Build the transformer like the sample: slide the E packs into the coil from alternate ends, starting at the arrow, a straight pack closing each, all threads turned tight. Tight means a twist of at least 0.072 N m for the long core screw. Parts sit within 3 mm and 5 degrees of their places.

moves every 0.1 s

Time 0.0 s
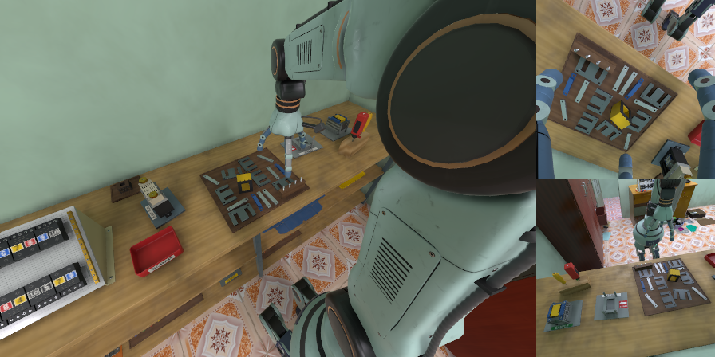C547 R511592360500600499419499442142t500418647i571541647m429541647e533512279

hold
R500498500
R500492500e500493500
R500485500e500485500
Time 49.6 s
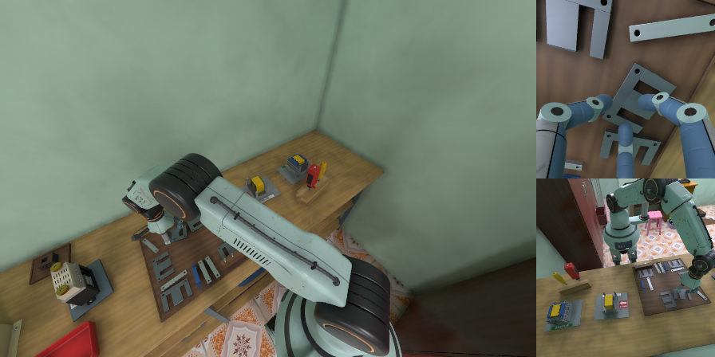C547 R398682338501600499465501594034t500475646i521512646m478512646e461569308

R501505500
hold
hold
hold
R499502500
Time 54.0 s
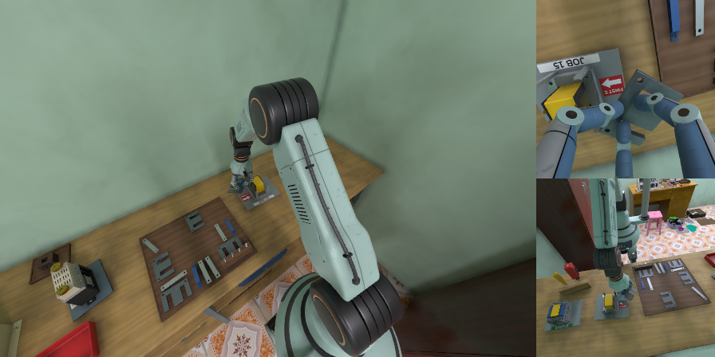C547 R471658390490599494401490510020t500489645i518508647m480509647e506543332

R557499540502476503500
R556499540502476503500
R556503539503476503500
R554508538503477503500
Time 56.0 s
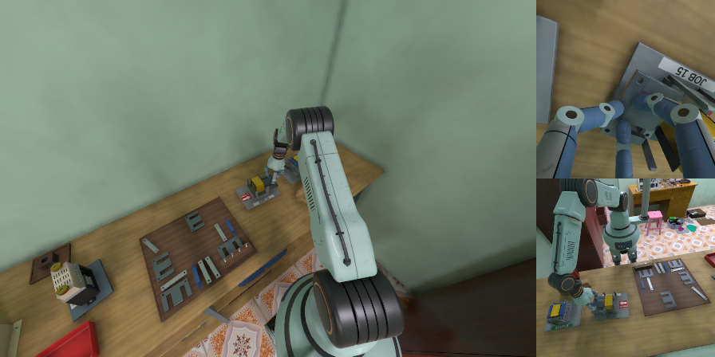C547 R505679414485599492411483457020t500489645i518508647m480509647e523564352

R499499497
R500499497
R498499497
R496499497500499500500
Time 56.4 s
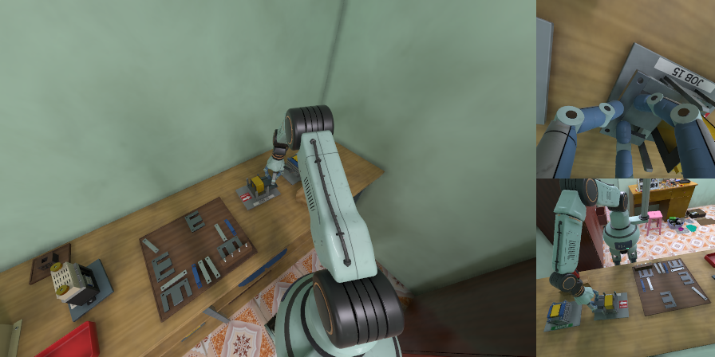C547 R504679413485599492411483457020t500489645i518508647m480509647e523563351

R494499497500498500500
R493499497499497500500
R494499497
R494499496500499500500i475488485m525488485
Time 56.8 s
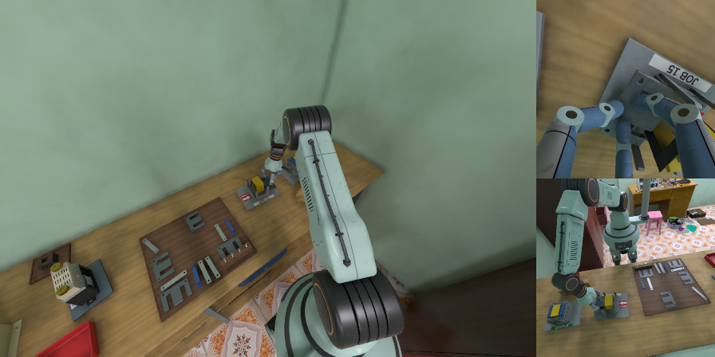C547 R502679412485599491413483454020t500488645i518508647m480509647e521563351

R492499496500499500500
R490499496500497500500
R489499496
R490498496500498501500
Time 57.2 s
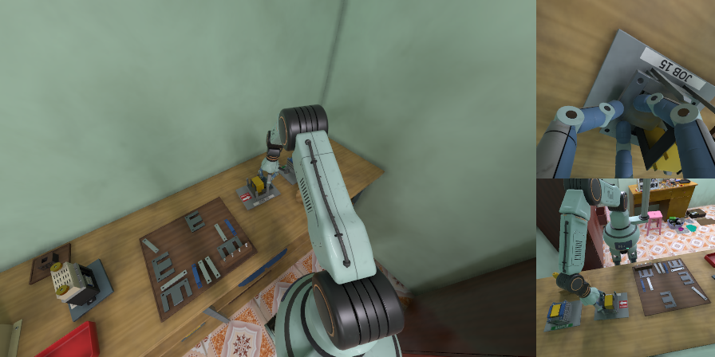C547 R497679410486599491414483452020t500488645i518508647m480509647e519563350

R494498497
R497500498500499500500m525489485
Rt500508495i482492489m519492490
Rt500496499i494499496m508499496
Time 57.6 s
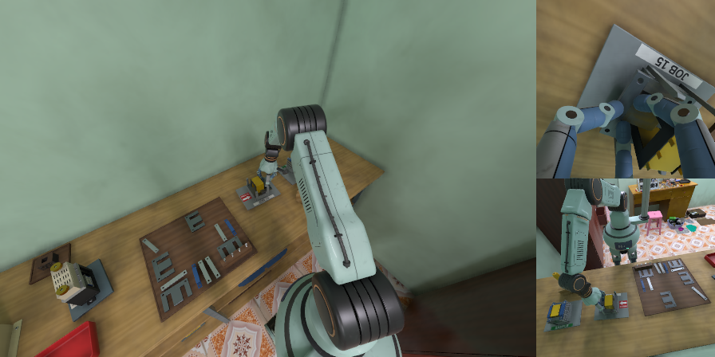C547 R496679409486599491415483450020t500488644i518508647m480508647e518562350

Rt500487502i503504500m499504500
Rt500486503i504505500m498505500
Ri505505501
Ri503502501
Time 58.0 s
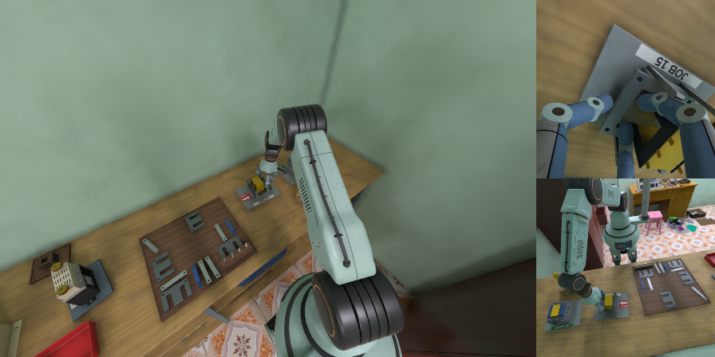C547 R496679410486599491415483450035t500474647i522513647m478513646e518562350

Rt500499500i501501500
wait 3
R500498500
R500496500
R501494501
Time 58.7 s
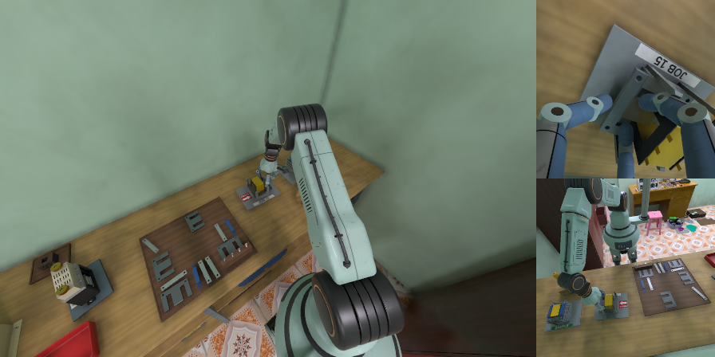C547 R496677410486599491415483450036t500474647i522513646m478513647e518562349

R503494502t500505500i496498500m504497500
R511498507500499501500t500505498i494497498m506496498
R519502512499499502500t500504500i497498500m503498500
R519506512499499501500t500506498i493496497m507496497
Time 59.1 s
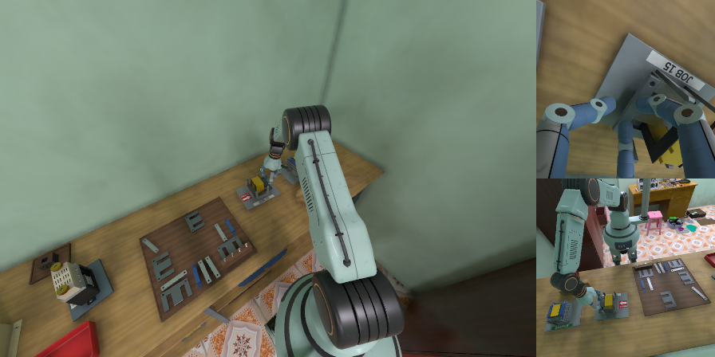C547 R502677413484598490416481450026t500479646i518511646m482510646e521563351

R513507508t500499501i501500501m499501501
R505509503t500505498i493496497m507496497
R501509501t500498501i503501502m497502502
R498507499
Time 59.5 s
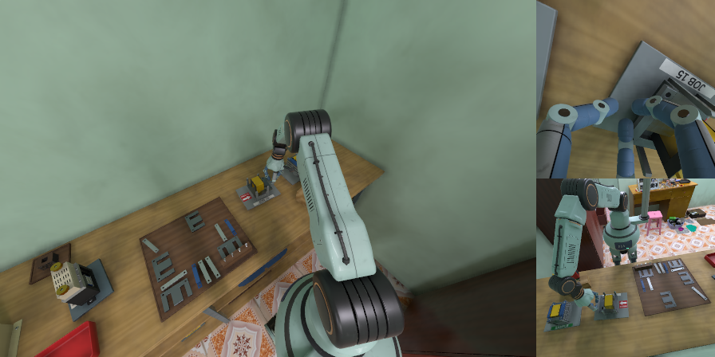C547 R504681414484598490416481449020t500481646i515509645m485509645e523567353

R496502497i504502502m496502502
R493499496
R490499495
R490499494
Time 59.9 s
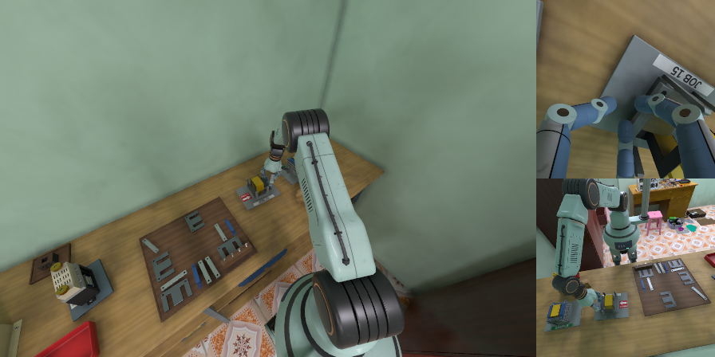C547 R501681413484598490416481449025t500479646i518510646m482510647e521566352

R491499494
R493499496m500501500
R494499497
R496499498
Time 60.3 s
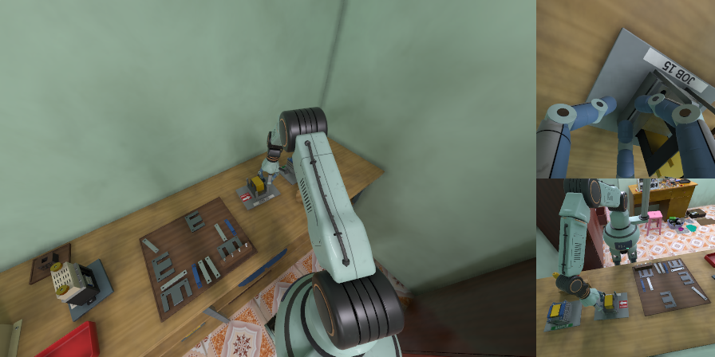C547 R498680411484598490416481449025t500479646i518510646m482510647e519565351

R497499498
hold
hold
Ri500501500
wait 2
R504497502m499501500
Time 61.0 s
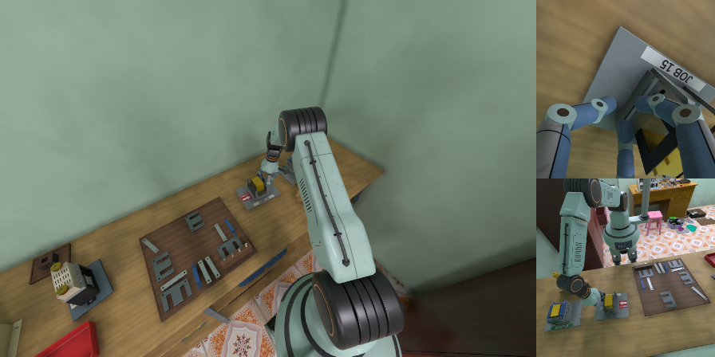C547 R497680411484598490416481449025t500479646i518510646m482510646e519564351

R507495504
R507494504
R504494503t500494500i506503500m495503500
R501487501t500482500i516509500m485509500
